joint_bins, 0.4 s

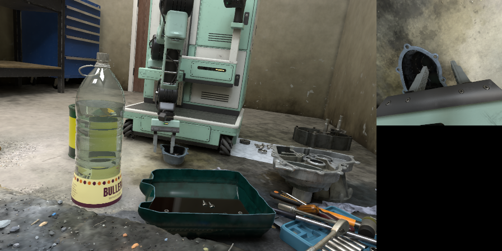R joints -25 62 1 138 3 -30 0, 502 15 54, 16 7 -98, 39 -92 0, 56. Torso joints 40. Camera 1475 327 390, -95 -22 -22, -24 96 11

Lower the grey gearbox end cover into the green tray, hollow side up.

128 135 128 124 128 125 128 37 128
